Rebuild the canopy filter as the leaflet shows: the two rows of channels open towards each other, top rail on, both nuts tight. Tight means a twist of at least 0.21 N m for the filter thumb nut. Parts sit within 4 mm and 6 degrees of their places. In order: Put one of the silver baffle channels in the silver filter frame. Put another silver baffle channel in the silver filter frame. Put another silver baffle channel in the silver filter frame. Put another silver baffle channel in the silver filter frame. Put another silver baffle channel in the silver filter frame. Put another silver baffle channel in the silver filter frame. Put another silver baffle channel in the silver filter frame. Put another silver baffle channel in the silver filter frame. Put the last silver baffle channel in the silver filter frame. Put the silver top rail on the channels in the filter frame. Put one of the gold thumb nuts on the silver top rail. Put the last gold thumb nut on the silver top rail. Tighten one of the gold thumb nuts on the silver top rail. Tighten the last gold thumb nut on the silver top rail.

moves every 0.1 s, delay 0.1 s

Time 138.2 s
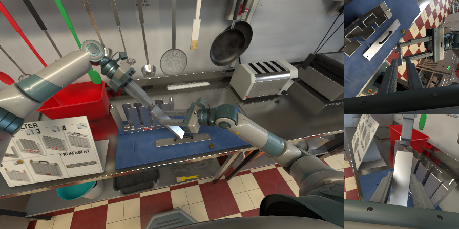C549 R488622348415541533536500593042e617628296 L475607353567570475565429475020e376576305 E488549

L515513494
L517516493
L516516493
L515515493
L510510495
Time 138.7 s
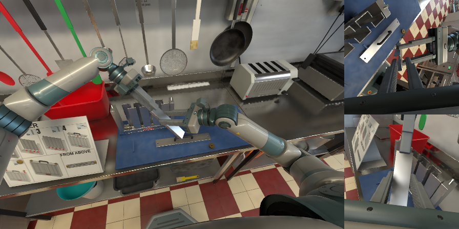C549 R488622348415541533536500593042e617628296 L480612351567570475565429475020e378580306 E488549

L506505496500500500500
L502502498
L500500498500500500480
hold
hold
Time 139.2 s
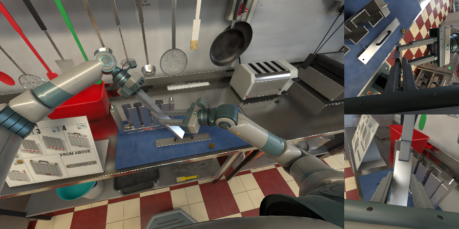C549 R488622348415541532536500593042e617628296 L483615350567570475565429475001e379581307 E488549

hold
R499500499500500500523
hold
hold
hold
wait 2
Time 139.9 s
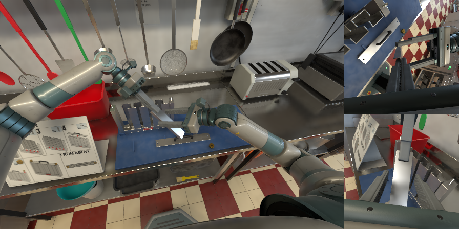C549 R487623348415541532536500593065e617628296 L483614350567570475565429475001e379581307 E488549

R501498498
R505496496
R511494494
R521493492500499499500 L498498500501502501500
R530495490500497497472 L495498501502504503500
R533508493500493493500 L490496503505507506500
R532524498499488489500e534458506 L485495505508510509500
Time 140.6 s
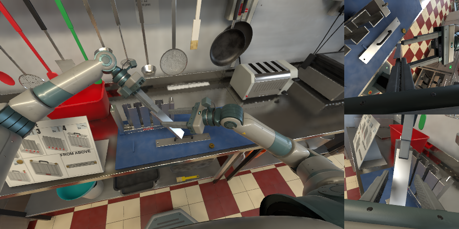C549 R493621347415542532535500594059e623624294 L482614350566571474566430473001e380581307 E488549

R529538503499484486500 L481495506511514511500
R528546507498482484500 L478495507512516513500
R528549508498482484500 L477496506513517513500
R528550507498481483500 L477495504513517514500e507473509
R528550506498481483500 L477496502514517513500e503474506
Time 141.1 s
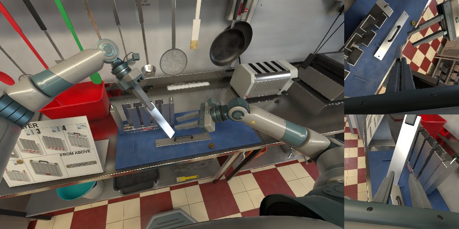C549 R505635348419557515516497599037e632610297 L475613353550583474568444453001e382572311 E488549

R527549506498481483500 L478497500514517514500
R526546506499482483500 L478499499514517514500
R524541506499484485500 L478500498513516514500
R518531505499488488500 L478501497513517513500
R512520503499492492500 L478502495513517513500
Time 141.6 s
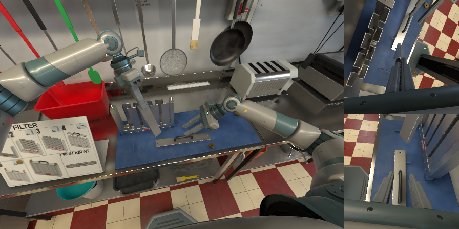C549 R515654351432573495490498600037e629608303 L467613354527595482563468429001e383563313 E488549

R506510500 L477504493513517514500
L477505492513517514500
L477507491513517514500
R500500499 L477508490513516513500
L476509490513517513500
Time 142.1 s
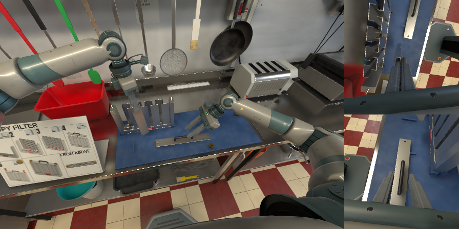C549 R519659352438578489483500599037e627608306 L458615352506600496548493413001e381558312 E488549

L475510489513517513500
L474512488512516513500
L475512488511515513500
L480510489509512510500
L485507492507509508500
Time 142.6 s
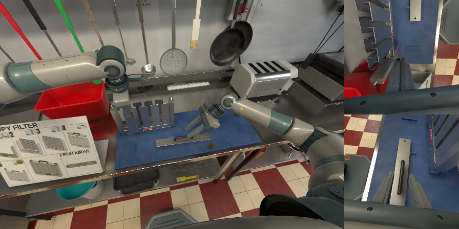C549 R519659352438578489483500599037e627608306 L449619348489598514527516405001e377557309 E488549

L491504494
hold
hold
hold
hold
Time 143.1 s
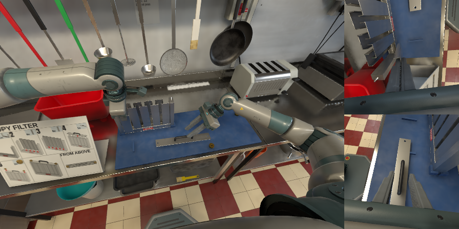C549 R519659352438578489483500599037e627608306 L445621346484596521518524404001e375557307 E488549

R497502498 L498499502
R495505498 L496501507
R491512498 L492503516
R488517498 L489505522e499501499
R485522497501499500500 L488507523e499502499
R484523497 L489508519e499503499
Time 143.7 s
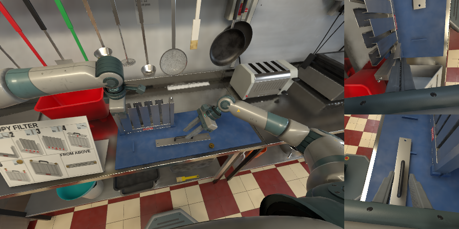C549 R516664352438578489483500599037e625610306 L443623351484597521518523404001e374558307 E488549

R485521496 L491509511e499504499
R486517496500500499500 L495509504
R491511497 L499506499
R494505498500500500464 L503503496
L505501495
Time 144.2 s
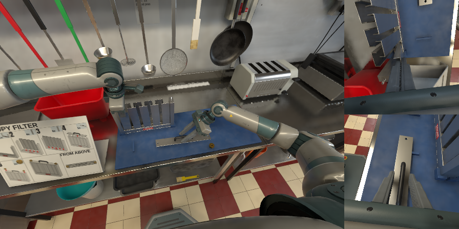C549 R511670351439578489482500598037e621615307 L441626355484597521518523404001e374558307 E488549

L504500496499500499500
L499499502496500496500
L494499508492500493500
L489499514489500491500
L486501516488501489500
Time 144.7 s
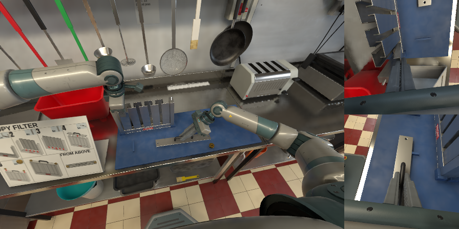C549 R511671351438578489482500598011e620615307 L440626356486598517519519404001e374559307 E488549

L485502516488501489500
L486502515489500490500
L489502512491500493500
L492502509494500495500
L495501504496500497500
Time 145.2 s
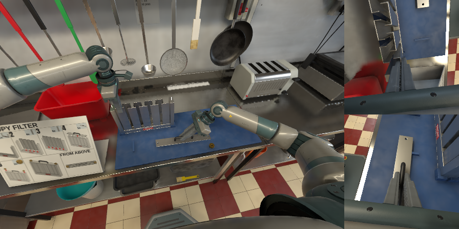C549 R511671351438578489482500598011e620615307 L435627363498600502520503402001e372561305 E488549

R500499499
hold
L499499499
hold
hold
R500493499 L500501498
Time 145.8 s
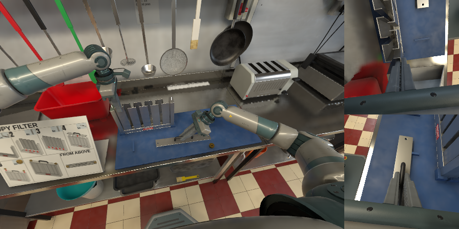C549 R511671351438578489482500598011e620615307 L434628364500600500520500402001e372561305 E488549

R500486499 L500503498
R498471499 L500508498
R495457499 L500511498500500500514
R490443498500500499500 L499511498500500500508
R485436498
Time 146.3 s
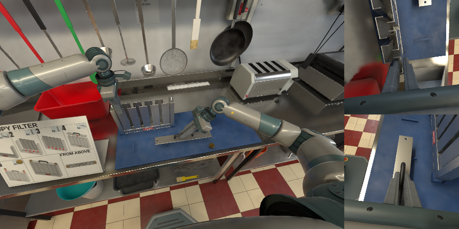C549 R510662351438578489483500598011e621613308 L434630364500600500520500402015e372563305 E488549

R481432498500499499500 L499501499
R478430498 L500494499
R477429498 L500480499500499499500
R477428498500499499500 L500466499501498499538
R477429497 L500453499502495497500e497477499
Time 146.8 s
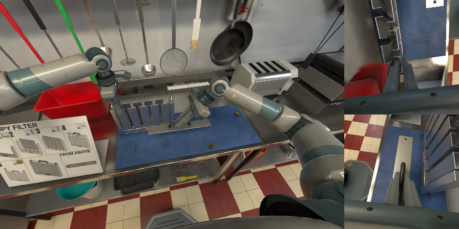C549 R503636351439579489482500598011e617605318 L434629364500600500520500402008e372563305 E488549

R477429497 L501446498503491495500e492474495
R477429497 L499444497504487492500
R477430498 L496447493505483490500
R478432498500499499500 L490453488506481489500
R480437498 L484461483507479488500
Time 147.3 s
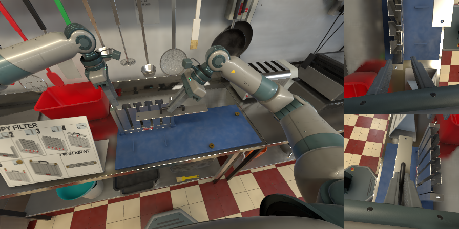C549 R494609350440579488481500598011e607594331 L434609363508599506535502406046e368554302 E488549

R484451498 L478473475507479487500
R488465497 L472483470507479487500
L467492465506479487500
R497490498 L464497462506479488500
L464500461506480488500e459509431
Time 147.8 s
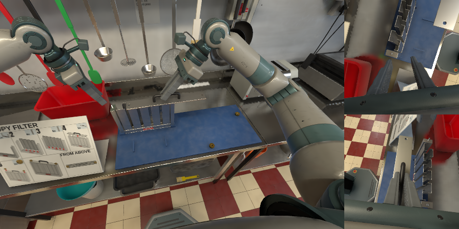C549 R489593350441580488481501598011e598584340 L424600353521596520561503420046e353554284 E488549

L465501462506481489500
L472501469505485491500
L480500477503489493500
L489500486
L496500493500497498500
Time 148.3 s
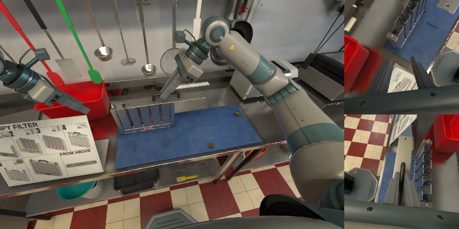C549 R489592350441580488481501598011e598583341 L412600342528591532577499436046e339556259 E488549

hold
L501499499
hold
hold
hold
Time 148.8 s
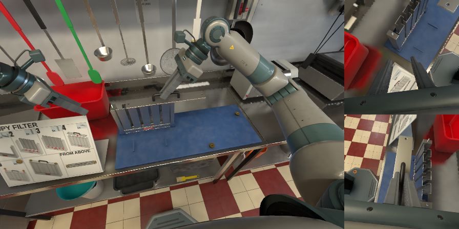C549 R488592350441580488481501598011e598583340 L411601340528590532578498437046e338557256 E488549

hold
R502499499 L502499499
hold
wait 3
R497501502
R490506507
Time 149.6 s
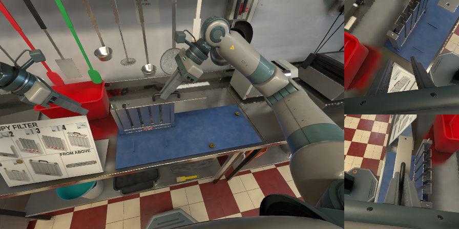C549 R489592350441580488481501598011e598583340 L411601340528590532578498437046e338557256 E488549

R478513515501500500500
R467520523
R458525529
R453529534
R452530535
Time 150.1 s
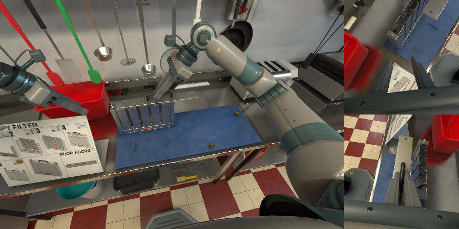C549 R480598357441580488480500598011e590586343 L411601341528590532578498437046e338557256 E488549

R453530534
R458528530
R465524525
R475518519
R484513512
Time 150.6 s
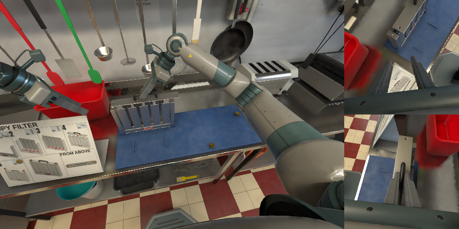C549 R462610370441580488480501598011e573590346 L412601340528590532578498437046e338556256 E488549

R492507507
hold
hold
R501499499501500500500
hold
